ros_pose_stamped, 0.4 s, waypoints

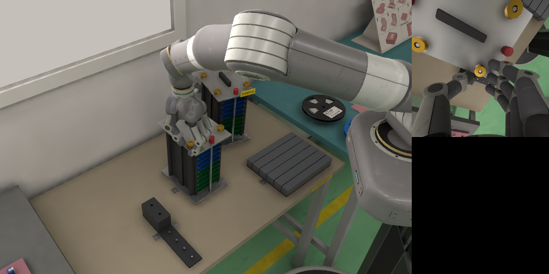R 573 -168 1028, -7 2 -100, -94 32 7, 27, tips 0 -27 176, 30 24 178, 0 24 178, -30 23 178. Base. Camera 419 706 1826, 9 -75 -66, -99 -13 1
pose: {position: {x: 0.5731, y: -0.1681, z: 1.0278}, orientation: {x: 0.582, y: -0.812, z: -0.029, w: 0.024}}
gripper: {position: 0.0270}
thumb: {thumb_x: 0.0000, thumb_y: -0.0266, thumb_z: 0.1761}
index: {index_x: 0.0303, index_y: 0.0238, index_z: 0.1784}
middle: {middle_x: 0.0000, middle_y: 0.0236, middle_z: 0.1778}
ring: {ring_x: -0.0303, ring_y: 0.0232, ring_z: 0.1780}
base: {forward: 0.0000, left: 0.0000, turn_left: 0.000}

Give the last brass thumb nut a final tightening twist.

pose: {position: {x: 0.5738, y: -0.1730, z: 1.0528}, orientation: {x: 0.583, y: -0.812, z: -0.030, w: 0.023}}
gripper: {position: 0.0269}
thumb: {thumb_x: 0.0000, thumb_y: -0.0263, thumb_z: 0.1759}
index: {index_x: 0.0303, index_y: 0.0236, index_z: 0.1784}
middle: {middle_x: 0.0000, middle_y: 0.0241, middle_z: 0.1785}
ring: {ring_x: -0.0303, ring_y: 0.0234, ring_z: 0.1780}
base: {forward: -0.0001, left: 0.0000, turn_left: 0.000}
